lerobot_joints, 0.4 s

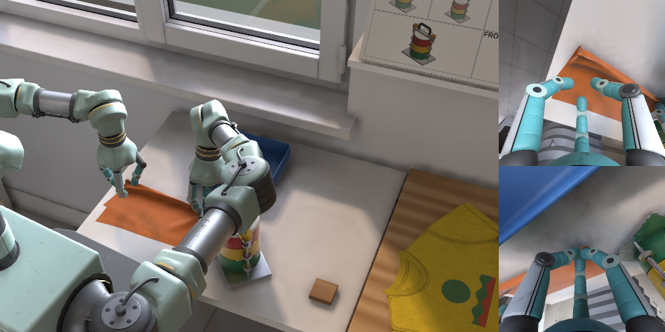R joints 88 4 -104 60 -107 106 -15, 530 -16 23, -26 -3 -96, -79 -57 23, 1, tips 0 -11 146, 5 2 147, -9 2 147. L joints 90 40 -96 107 -123 101 10, 479 183 55, 0 0 -100, 89 -45 0, 30, tips 0 23 146, 20 -12 146, -20 -12 147. Torso joints 265. Base. Camera -309 -677 1205, 60 38 -70, 50 -86 -4
{"right_j1.pos": 88.4, "right_j2.pos": 4.4, "right_j3.pos": -103.7, "right_j4.pos": 59.9, "right_j5.pos": -106.5, "right_j6.pos": 105.6, "right_j7.pos": -14.8, "right_grip.pos": 1, "right_thumb_x.pos": 0.0, "right_thumb_y.pos": -11.0, "right_thumb_z.pos": 146.4, "right_index_x.pos": 4.8, "right_index_y.pos": 2.5, "right_index_z.pos": 147.0, "right_middle_x.pos": -9.3, "right_middle_y.pos": 1.7, "right_middle_z.pos": 146.6, "left_j1.pos": 89.8, "left_j2.pos": 39.6, "left_j3.pos": -96.5, "left_j4.pos": 106.8, "left_j5.pos": -123.2, "left_j6.pos": 100.6, "left_j7.pos": 9.7, "left_grip.pos": 21, "left_thumb_x.pos": 0.0, "left_thumb_y.pos": 23.2, "left_thumb_z.pos": 146.5, "left_index_x.pos": 19.7, "left_index_y.pos": -11.7, "left_index_z.pos": 146.3, "left_middle_x.pos": -20.2, "left_middle_y.pos": -11.8, "left_middle_z.pos": 146.7, "t1.pos": 264.8, "forward.pos": 0.0, "left.pos": 0.0, "turn_left.pos": 0.0}

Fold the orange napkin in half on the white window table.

{"right_j1.pos": 88.4, "right_j2.pos": 4.4, "right_j3.pos": -103.7, "right_j4.pos": 59.9, "right_j5.pos": -106.5, "right_j6.pos": 105.6, "right_j7.pos": -14.7, "right_grip.pos": 16, "right_thumb_x.pos": 0.0, "right_thumb_y.pos": 10.3, "right_thumb_z.pos": 132.9, "right_index_x.pos": -22.8, "right_index_y.pos": -12.8, "right_index_z.pos": 123.5, "right_middle_x.pos": 19.4, "right_middle_y.pos": -10.7, "right_middle_z.pos": 125.2, "left_j1.pos": 87.9, "left_j2.pos": 39.7, "left_j3.pos": -96.7, "left_j4.pos": 107.1, "left_j5.pos": -124.3, "left_j6.pos": 99.3, "left_j7.pos": 10.9, "left_grip.pos": 21, "left_thumb_x.pos": 0.0, "left_thumb_y.pos": 23.3, "left_thumb_z.pos": 146.5, "left_index_x.pos": 20.0, "left_index_y.pos": -11.5, "left_index_z.pos": 145.9, "left_middle_x.pos": -20.2, "left_middle_y.pos": -12.0, "left_middle_z.pos": 146.7, "t1.pos": 264.8, "forward.pos": 0.0, "left.pos": 0.1, "turn_left.pos": 0.0}
